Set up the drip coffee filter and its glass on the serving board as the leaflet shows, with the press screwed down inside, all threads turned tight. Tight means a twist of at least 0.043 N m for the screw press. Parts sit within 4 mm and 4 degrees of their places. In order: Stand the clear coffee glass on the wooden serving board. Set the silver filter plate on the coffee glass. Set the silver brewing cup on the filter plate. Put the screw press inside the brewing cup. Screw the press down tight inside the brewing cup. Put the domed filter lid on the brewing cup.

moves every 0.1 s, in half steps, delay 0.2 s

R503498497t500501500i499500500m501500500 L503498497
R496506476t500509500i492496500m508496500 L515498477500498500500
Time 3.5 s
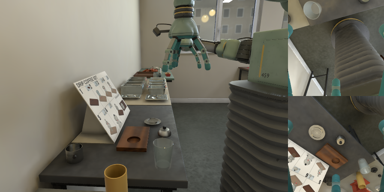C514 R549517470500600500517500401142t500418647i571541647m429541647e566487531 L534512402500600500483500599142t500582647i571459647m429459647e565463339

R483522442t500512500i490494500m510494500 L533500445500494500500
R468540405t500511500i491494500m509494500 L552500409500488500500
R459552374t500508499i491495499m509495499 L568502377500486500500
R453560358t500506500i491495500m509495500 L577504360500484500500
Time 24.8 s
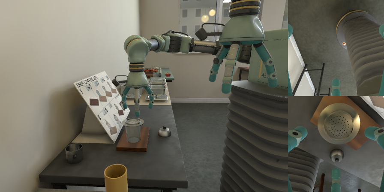C514 R498552423499600500500500600104t500440647i552530647m448530647e539487481 L558518358500600500466500594142t500582647i571459647m429459647e587470295

R608422516499498498500
R588436513499498498500
R558458509
hold
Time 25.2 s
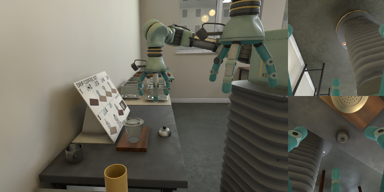C514 R515539426499600500499500600104t500440647i552530647m448530647e543480491 L558518358500600500466500594142t500582647i571459647m429459647e587470295

hold
hold
hold
hold
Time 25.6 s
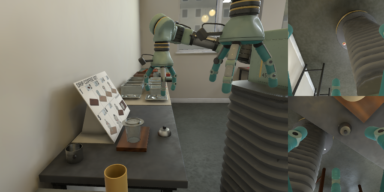C514 R519537426500600500498500600104t500440647i552530647m448530647e543478492 L558518358500600500466500594142t500582647i571459647m429459647e587470295

B506500506
B515501515
B527501526
B537502535
B545502543
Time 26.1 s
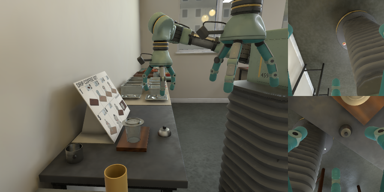C514 R514536421499600500495500600104t500440647i552530647m448530647e535478487 L556518354499600500462500593142t500582647i571459647m429459647e586470292

B549503548
B549503549
B547503547
B542503542
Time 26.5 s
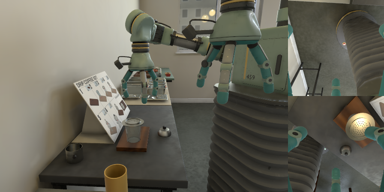C514 R494537399500600500482500598104t500440647i552530647m448530647e509478468 L544519338500600500451500587142t500582647i571459647m429459647e584470281

B535502534
B526501525
B514501514
hold
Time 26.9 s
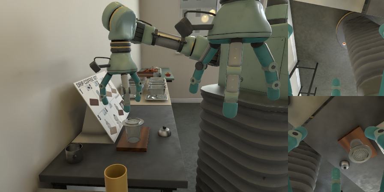C514 R483537380500600500472500596104t500440647i552530647m448530647e490478451 L538519324500600500442500582142t500582647i571459647m429459647e583470272

hold
hold
hold
hold
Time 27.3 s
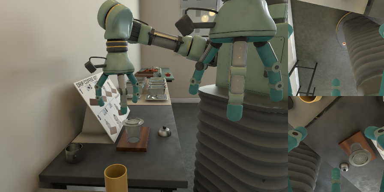C514 R483536379499600500471500596104t500440647i552530647m448530647e489478449 L540518324500600500442500581142t500582647i571459647m429459647e584470271

hold
hold
hold
R499500504500498500500t500501500 L505496502
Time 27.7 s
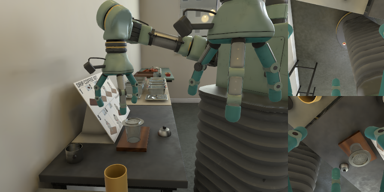C514 R482537378500600500471500596104t500440647i552530647m448530647e488478449 L538519324500600500442500581142t500582647i571459647m429459647e583470271

R474516511500490500500t500509500i492496500m507496500
R444538520500478500500t500503500i497499500m503498500
R412558532500466500500t500506500i492496500m508495500
R393572539500458500500t500500499i496498500m504498500
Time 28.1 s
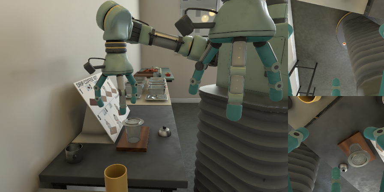C514 R480539380500600500468500595094t500445647i548528647m452528647e488479449 L539518324500600500442500581142t500582647i571459647m429459647e583470271

R382578545500454500500i496497500m504498500
R378582546501452502500t500501500
R377582547499450503500t500504500i499499500
R378582546499450503500t500502500i496498499m504498499
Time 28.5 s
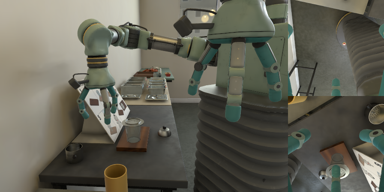C514 R462550385501600500447500585088t500446646i544525647m456525647e487485451 L538518324500600500442500581142t500582647i571459647m429459647e583470271

R384582544499454503500t500507500i490494499m511494499 L503498501
R395582540501458502500t500501500i501500500m499500500
R420578531501466502500m497502500
R446568522501476502500
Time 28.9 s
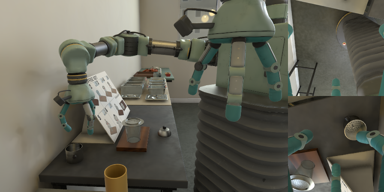C514 R444563392500600500428501570075t500452647i538522646m462522646e486493448 L538518324500600500442500581142t500582647i571459647m429459647e583470271

R471546513i502502500
hold
R497508503m499500500
hold
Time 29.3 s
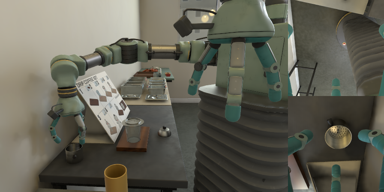C514 R437572394500600500421500562083t500450646i543525647m457525646e485499445 L538519324500600500442500581142t500582647i571459647m429459647e583470271

hold
hold
hold
hold
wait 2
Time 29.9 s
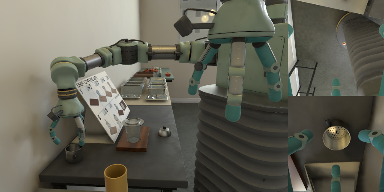C514 R437573394500600500421500562084t500450646i543525647m457525646e485500445 L538518324500600500442500581142t500582647i571459647m429459647e583470271

hold
R502520499
R502544499500502500500
R502560499500504500500
R502558499
R502540499500504500500
hold
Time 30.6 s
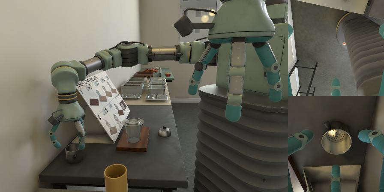C514 R437579394500600500422500563084t500450646i543525647m457525646e485504443 L538518324500600500442500581142t500582647i571459647m429459647e583470271

hold
hold
hold
R503498503t500509500i493496500m507496500
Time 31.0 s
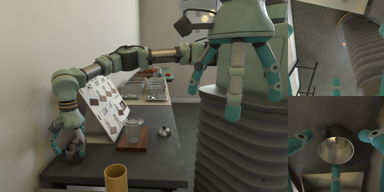C514 R436583394500600500423500564084t500450646i543525647m457525646e485506443 L538518324500600500442500581142t500582647i571459647m429459647e583470271

Rt500512500i490494500m511494500
Rt500512500i490494500
Rt500512500i490494500m510494500
R503498501t500511500i490494500m510494500
Rt500503499i495497499m504497499
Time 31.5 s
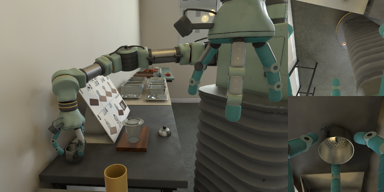C514 R436583394500600500423500564061t500462647i533520647m466519646e485506443 L538518324500600500442500581142t500582647i571459647m429459647e583470271

Rt500506498i491494497m509495497
Rt500511496i485491494m514492495
Rm515492495
hold
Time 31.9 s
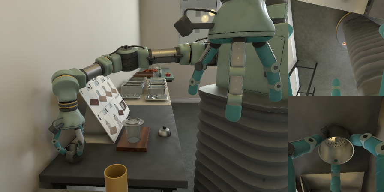C514 R436583394500600500423500564052t500466646i530517647m470517646e485506443 L538519324500600500442500581142t500582647i571459647m429459647e583470271

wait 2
R503456501
R505412502
R518366508499504503500
R538348518498508501500
R573362537500518500500
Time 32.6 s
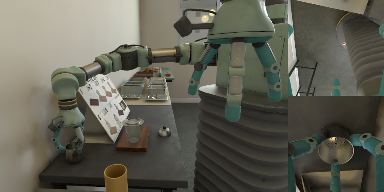C514 R436577394500600500423500564052t500466646i530517646m470517646e485500445 L538519324500600500442500581142t500582647i571459647m429459647e583470271

R607390555500526500500
R636428570500534500500
R652456579499538498500
R660472583499540498500
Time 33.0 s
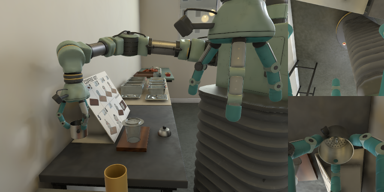C514 R447557399499600500429499570052t500466646i530517646m470517646e488488461 L538518324500600500442500581142t500582647i571459647m429459647e583470271

R662480584501540497500
R658486579501538497500
R647494572501536497500
R619508559499528498500
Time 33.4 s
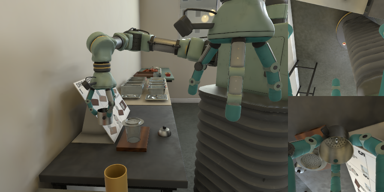C514 R470552412499600500444500583052t500466646i530517646m470517646e494486480 L538518324500600500442500581142t500582647i571459647m429459647e583470271

R585518542499520498500
R551518524499512498500
hold
hold
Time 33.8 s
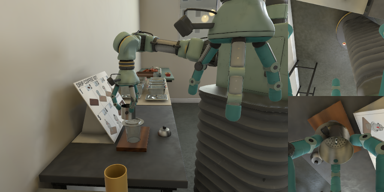C514 R487554420499600499457500590052t500466646i530517646m470517646e498489490 L539518324500600500442500581142t500582647i571459647m429459647e583470271

hold
hold
R503498501502500499500
R503502501
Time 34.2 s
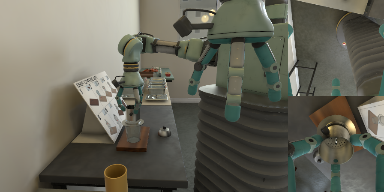C514 R489555421500600500459500591052t500466646i530517646m470517646e499490491 L538519324500600500442500581142t500582647i571459647m429459647e583470271

R503506501502498499500
R503508501
R503510501
R503510501
R502510499
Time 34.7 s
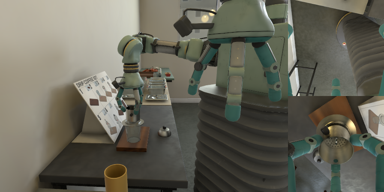C514 R489556421500600500458500591052t500466646i530517646m470517646e498490491 L538518324500600500442500581142t500582647i571459647m429459647e583470271

R504508499
R504506499
R504506499
R503504501
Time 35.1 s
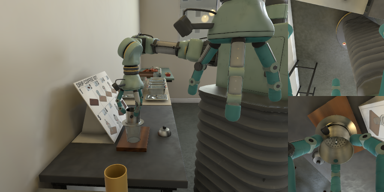C514 R489558421500600500458500591052t500466646i530517646m470517646e498491491 L538518324500600500442500581142t500582647i571459647m429459647e583470271

R503502501
hold
hold
R502498499
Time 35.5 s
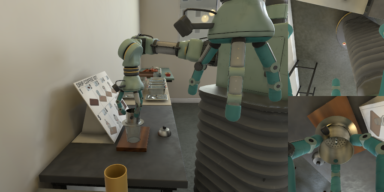C514 R489559421500600500458500591052t500466646i530517646m470517646e498491491 L538518324500600500442500581142t500582647i571459647m429459647e583470271

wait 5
Rt500505499i493495498m508497498
R503500501t500500499i499500500m501500500
Rt500498500i501501500m499501500
Rt500497500i502501500m498501500
R503498501t500497500i503502500m497502500
R502492499t500493500i506504500m494503500
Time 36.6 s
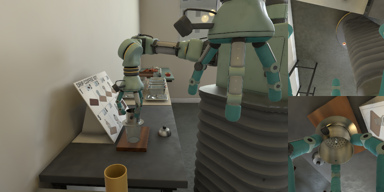C514 R489559421500600500458500591057t500464646i532518647m468518646e498491491 L538518324500600500442500581142t500582647i571459647m429459647e583470271

R502476499i505503500m495503500
R502462499
R502448499
R506440498
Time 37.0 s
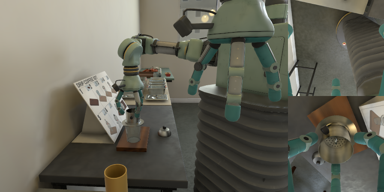C514 R489557422500600500458500591069t500458646i537521647m463521646e498490491 L538518324500600500442500581142t500582647i571459647m429459647e583470271

R516426486500498500500
R528414473500494500500
R540412462501492502500
R541420462501492502500
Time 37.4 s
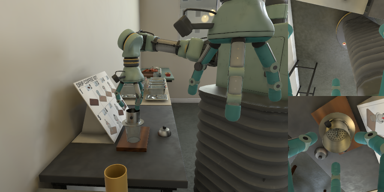C514 R490547420500600500457500590069t500457646i537521647m463521646e499486490 L538518324500600500442500581142t500582647i571459647m429459647e583470271

R533444469
hold
hold
hold
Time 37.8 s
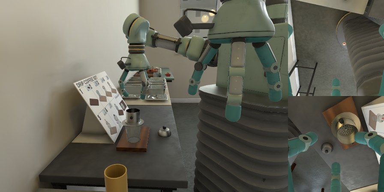C514 R495537415499600500454499589069t500457646i537521647m463521646e497480485 L538518324500600500442500581142t500582647i571459647m429459647e583470271

hold
hold
B500499500
B497494500
B491484500
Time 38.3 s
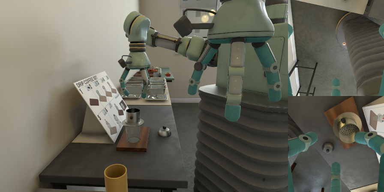C514 R496537415499600500454499589069t500457646i537521647m463521646e497479485 L538518324500600500442500581142t500582647i571459647m429459647e583470271

B483471500
B477459500
B472450499
B468444499
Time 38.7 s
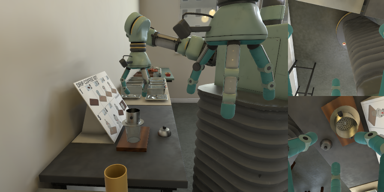C514 R497537425499600501454499589069t500457646i537521647m463521646e499480497 L539519334500600501442499581142t500582647i571459647m429459647e584470283

B466441499
B467441500
B469445500
B472451500
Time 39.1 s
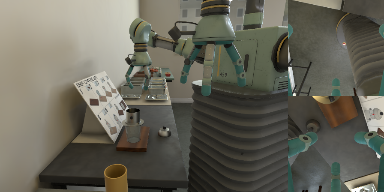C514 R499537453499600500454499589069t500457646i537521647m463521646e500479523 L541518362500600500442500581142t500582647i571459647m429459647e586470309

B477459499
B483468499
B489481500
hold
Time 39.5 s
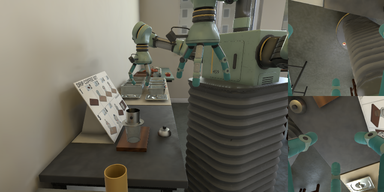C514 R500537474499600500454500589069t500457646i537521647m463521646e502479542 L542518383500600500442500581142t500582647i571459647m429459647e587470329

R504496492
hold
hold
hold
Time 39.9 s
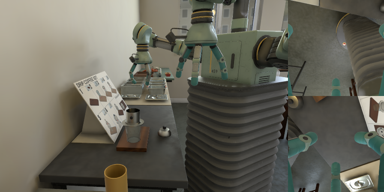C514 R500537474499600501454499589069t500457646i537521647m463521646e502479544 L543519382500600500442500581142t500582647i571459647m429459647e588471330

hold
hold
hold
hold
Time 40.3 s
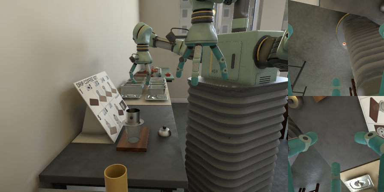C514 R500537475499600500454499589069t500457646i537521647m463521646e502479545 L543518384500600500442500581142t500582647i571459647m429459647e588470331

hold
hold
hold
R495502527500530500500t500502500i498499500m502499500
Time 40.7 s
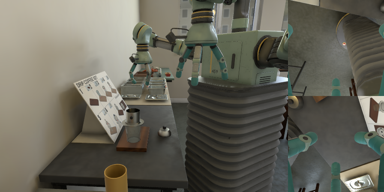C514 R500537475499600500454499589069t500457646i537521647m463521646e502479545 L543519383500600500442500581142t500582647i571459647m429459647e588470331

R487508553500560500500t500510500i491495500m509495500
R478514580500590500500t500511500i490494500m510494500
R475518596498606501500t500511500i489494500m510494500
R473518603500614500500t500501500i498499500m502499500
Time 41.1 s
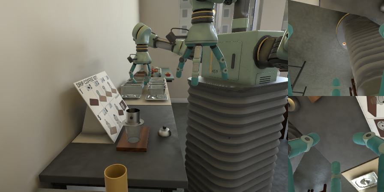C514 R499538480499600501475499597054t500465646i531518647m469517646e505482550 L543519384500600500442500581142t500582647i571459647m429459647e588470331

R474518605500618500500t500505499i493496498m507496498
R472518606500620500500t500504500i496498500m504498500
R472518604501620502500
R472518604501620502500t500499501i500500501m499501501
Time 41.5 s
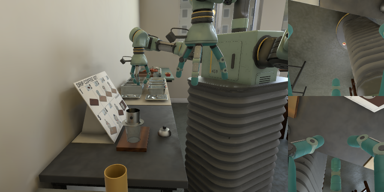C514 R494541496500600500535500594039t500472646i523514646m476513646e512488563 L543518384500600500442500581142t500582647i571459647m429459647e588470331

R472518606500620500500t500504499i494496498m506497498
R472520606500620500500t500501500i500499500m501500500
R472520606500620500500t500504499i495497498m505497499
R474518605502620499500t500500501i502502501m498501501
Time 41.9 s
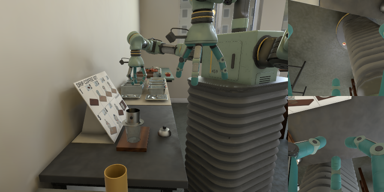C514 R489544512500600500583500555032t500474646i520511646m480512645e522494574 L543518384500600500442500581142t500582647i571459647m429459647e588470331

R472518604502620499500
R466518600502620499500i503502501
R457518592503620501500
R441518579502620499500
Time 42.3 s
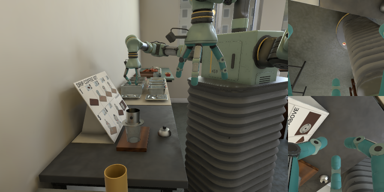C514 R485547528500600500600500495035t500474647i522513646m478513646e530499581 L543518384500600500442500581142t500582647i571459647m429459647e588470331

R424518566503620501500
R402518548501620502500e461488469
R386518537501620502500
R374522528501620502500
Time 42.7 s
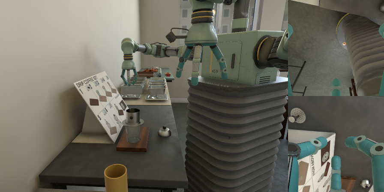C514 R474551539501600500578499437035t500474647i522513647m478513646e530500581 L543518384500600500442500581142t500582647i571459647m429459647e588470331

R370530523501618502500
R381560517503608501500
R401588514501590502500
R433604509501562502500
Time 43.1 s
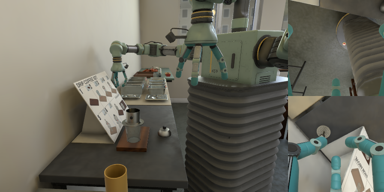C514 R455555543501600499527499404036t500474647i522513647m478513646e519498572 L543519384500600500442500581142t500582647i571459647m429459647e588470331

R465600504501536502500
R487570500
hold
R502514499
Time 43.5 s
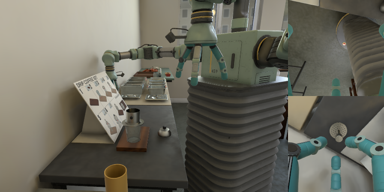C514 R446571544501600500500500400036t500474647i522513647m478513646e513503565 L543519384500600500442500581142t500582647i571459647m429459647e588470331

hold
hold
hold
R502516489
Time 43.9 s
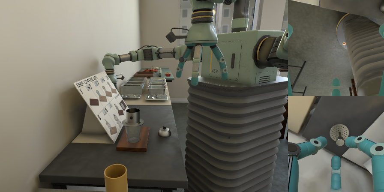C514 R446573544500600500499500400036t500474647i522513647m478513646e513504565 L543518384500600500442500581142t500582647i571459647m429459647e588470331

R501536480
R501550478
R501550485501500502500
R501536491
